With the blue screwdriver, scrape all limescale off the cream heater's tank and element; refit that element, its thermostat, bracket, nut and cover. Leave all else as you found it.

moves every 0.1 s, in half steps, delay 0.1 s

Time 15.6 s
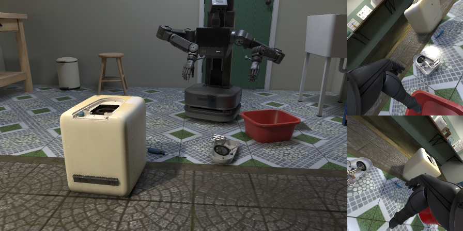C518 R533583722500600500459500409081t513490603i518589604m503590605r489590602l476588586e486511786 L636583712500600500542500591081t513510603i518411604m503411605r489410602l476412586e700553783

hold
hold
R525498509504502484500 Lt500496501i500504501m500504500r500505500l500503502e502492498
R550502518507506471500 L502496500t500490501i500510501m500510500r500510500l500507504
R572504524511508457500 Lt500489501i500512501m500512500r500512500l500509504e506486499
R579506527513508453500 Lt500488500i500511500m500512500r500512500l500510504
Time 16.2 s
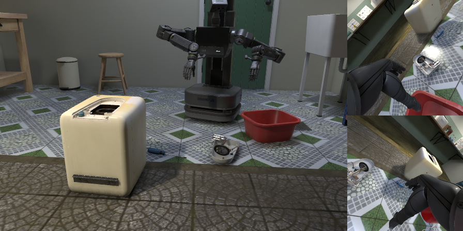C518 R536583723506600502458504409081t513490603i518589604m503590605r489590602l476588586e486511786 L636583712500600500542500591079t513506604i518416605m503414605r489415602l476415587e701552783

R583506528514508449500 Lt500494501i500502500m500501500r500505500l500505502
R583506528514508449500 L500498502t501478499i500510500m500505500r500504500l500503501
R583506528514508449500 Lt500498500i500501500m500501500
R581502528514510449500 Lt501483498i500509500m500507500
R580496525514510449500 Lt499508500i500498500m500502500r500501500
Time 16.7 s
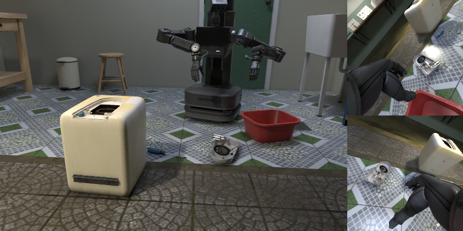C518 R553584729537592509458526413081t513490603i518589604m503590605r489590602l476588586e485518785 L636582712500600500542500591047t513486605i518429606m503425605r490426602l477424591e701551783

R576492525516512449500 Ll500501501
R570484524518512450500
R568478522518512452500 Ll500501500
R564474521518512452500
R564470521518512452500 Ll500499500
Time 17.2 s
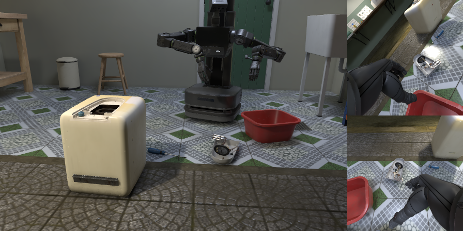C518 R569582733566574515464548420081t513490603i518589604m503590605r489590602l476588586e485525786 L636583712500600500542500591054t512493605i518427606m503427605r490426602l477425592e701551783

R562468521520514452500 Ll500499500
R560468521520514452500
R556466519520514452500
R552462516520514452500
R547460513522514452500e501528506
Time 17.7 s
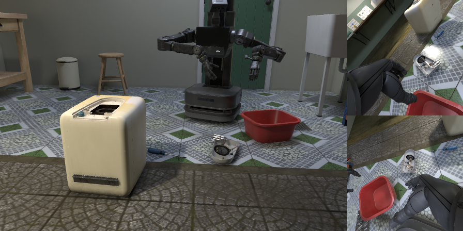C518 R582576737586548515475567431081t513490603i518589604m503590605r489590602l476588586e485532787 L636582712500600500542500591054t512494605i518427606m503427605r490426602l477425592e701551783

R541458513521514454500e501530508
R537454510523514454500e501528508
R533452508523514454500
R530450505523514454500
R528450505523514454500
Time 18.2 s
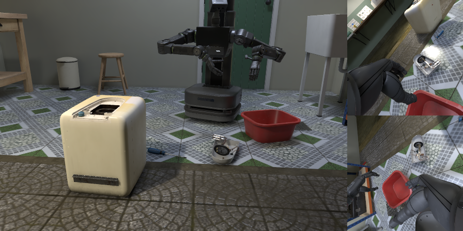C518 R590567739598517512492582443081t513490603i518589604m503590605r489590602l476588586e486538788 L636582712500600500542500591054t512494605i518427606m503427605r490426602l477425592e701551783

R524448503523514454500
R520450502525514455500
R514450500525514455500
R510450499525514457500
R506450497525514457500
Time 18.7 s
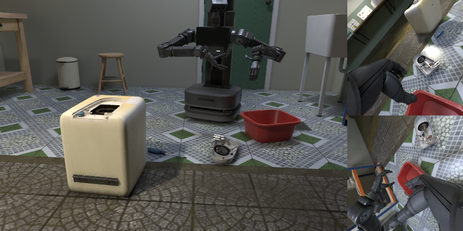C518 R595556739599486502514590458081t513490603i518589604m503590605r489590602l476588586e486545790 L636582712500600500542500591054t512494605i518427606m503427605r490426602l477425592e701551783

R503450494525514457500
R499450492527514457500
R493450489527514457500
R491452489527514457500
R487454488527514455500
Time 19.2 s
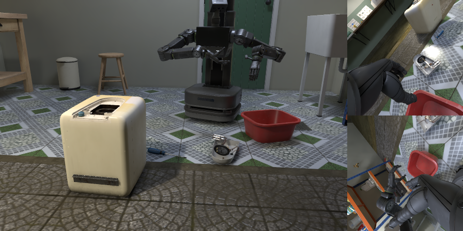C518 R595546737591460488536589471081t513490603i518589604m503590605r489590602l476588586e487551793 L636582712500600500542500591054t512494605i518427606m503427605r490426602l477425592e701551783

R483454488527514455500
R482458486527514457500
R478460485527512457500
R474462485527512457500
R470464484527512457500
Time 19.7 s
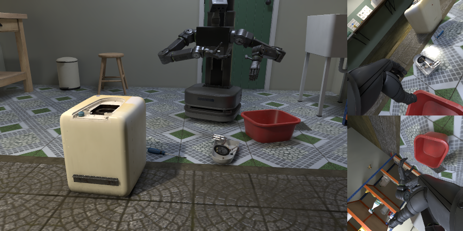C518 R592537734574439471558579483081t513490603i518589604m503590605r489590602l476588586e488557796 L636582712500600500542500591054t512494605i518427606m503427605r490426602l477425592e701551783

R466466482529512457500
R464468480529512457500
R462470480529512457500
R460474481527512457500
R458478481525512459500
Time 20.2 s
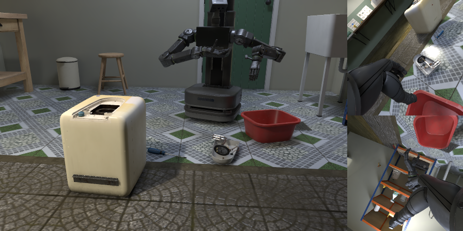C518 R585530730552429453578562491081t513490603i518589604m503590605r489590602l476588586e490563800 L636582712500600500542500591054t512494605i518427606m503427605r490426602l477425592e701551783

R467484486520508468500
hold
hold
hold
hold
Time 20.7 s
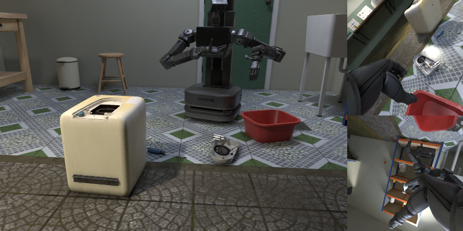C518 R579527726536427442588547494081t513490603i518589604m503590605r489590602l476588586e491568803 L636582712500600500542500591054t512494605i518427606m503427605r490426602l477425592e701551783

hold
hold
R500498504 L500496502
hold
R500496504
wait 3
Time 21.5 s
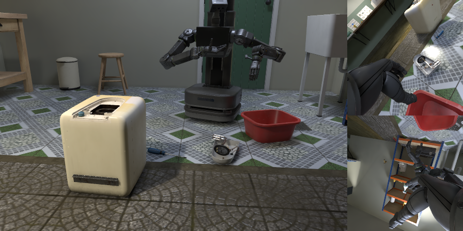C518 R579527727535427442588547494081t513490603i518589604m503590605r489590602l476588586e491567803 L636582712500600500542500591054t512494605i518427606m503427605r490426602l477425592e701551783

R484496496508504487500
R469492488517508474500
R456492483522510464500 L498498502
R448494482527512459500
R444496481527512457500
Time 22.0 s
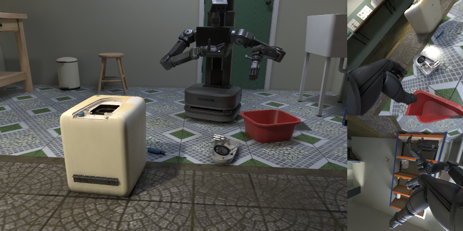C518 R574526724524428435593536494081t513490603i518589604m503590605r489590602l476588586e492569805 L636582712500600500542500591054t512494605i518427606m503427605r490426602l477425592e701551783

R442498481527512457500 L500498502
R442500481527512457500
R442502481527512457500
R440506483527512455500
R439512485527512455500
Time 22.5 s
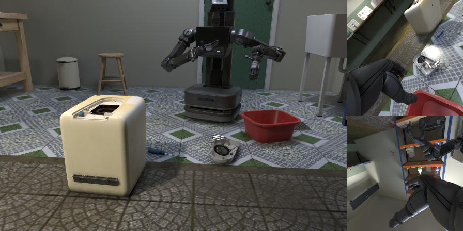C518 R562526720499438421599510491081t513490603i518589604m503590605r489590602l476588586e494574810 L636582712500600500542500591054t512494605i518427606m503427605r490426602l477425592e701551783

R439516487525512455500
R439520489525512455500
R437524491525512457500
R435528490525512455500
R434530492525512455500
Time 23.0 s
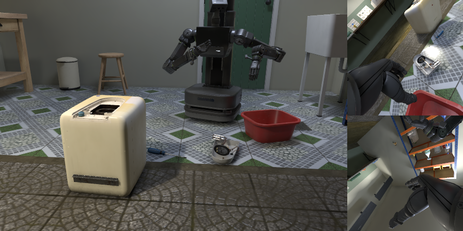C518 R550530717477457413597483483081t513490603i518589604m503590605r489590602l476588586e496579815 L636582712500600500542500591054t512494605i518427606m503427605r490426602l477425592e701551783

R436532493525512455500
R436534495525512457500
R438538497525514457500
R437542501525514455500
R439544505523514454500
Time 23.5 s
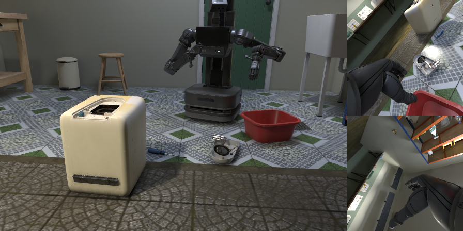C518 R537538715461482410586459471081t513490603i518589604m503590605r489590602l476588586e499582821 L636582712500600500542500591054t512494605i518427606m503427605r490426602l477425592e701551783

R441548507523514454500
R443552509523514454500
R442554511523516454500
R442554513523516456500
R444556516523516456500
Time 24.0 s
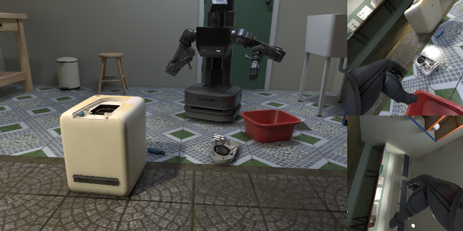C518 R525549717451510413568441455081t513490603i518589604m503590605r489590602l476588586e502586827 L636582712500600500542500591054t512494605i518427606m503427605r490426602l477425592e701551783

R444558518523516456500
R447560522523518454500
R449560524523518454500
R452562529523518456500
R454564531523518456500e510508533
